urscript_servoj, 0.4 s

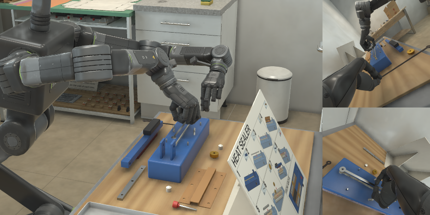R joints 119 27 -111 104 67 -78 94, 558 -102 99, -3 -5 -100, 97 -24 -2, 0, tips 17 37 107, 19 54 108, 7 44 66, -10 41 59, -21 40 54. L joints 81 26 -57 49 120 -87 -81, 603 120 69, -6 -37 -93, 15 91 -38, 0, tips 14 -42 124, 24 -48 125, 6 -53 124, -10 -42 60, -22 -41 54. Torso joints 173. Base. Camera 736 -1506 753, -16 91 -39, 98 17 -1
servoj([2.0737, 0.4686, -1.9316, 1.8132, 1.1607, -1.3629, 1.6411]) # right
rq_move(255) # right
set_thumb([0.017, 0.037, 0.107]) # right
set_index([0.019, 0.054, 0.108]) # right
set_middle([0.007, 0.044, 0.066]) # right
set_ring([-0.010, 0.041, 0.059]) # right
set_little([-0.021, 0.040, 0.054]) # right
servoj([1.4078, 0.4606, -1.0001, 0.8609, 2.0927, -1.5119, -1.4207]) # left
rq_move(255) # left
set_thumb([0.014, -0.042, 0.124]) # left
set_index([0.024, -0.048, 0.125]) # left
set_middle([0.006, -0.053, 0.124]) # left
set_ring([-0.010, -0.042, 0.060]) # left
set_little([-0.022, -0.041, 0.054]) # left
set_torso([0.173])
set_base([0.000, 0.000, 0.0000])

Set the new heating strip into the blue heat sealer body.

servoj([2.0644, 0.4609, -1.9381, 1.8182, 1.1430, -1.3699, 1.6692]) # right
set_thumb([0.018, 0.041, 0.105]) # right
set_index([0.020, 0.050, 0.106]) # right
set_middle([0.007, 0.044, 0.067]) # right
set_thumb([0.015, -0.046, 0.122]) # left
set_index([0.025, -0.050, 0.125]) # left
set_middle([0.006, -0.052, 0.124]) # left
set_ring([-0.010, -0.041, 0.059]) # left
set_little([-0.021, -0.041, 0.054]) # left
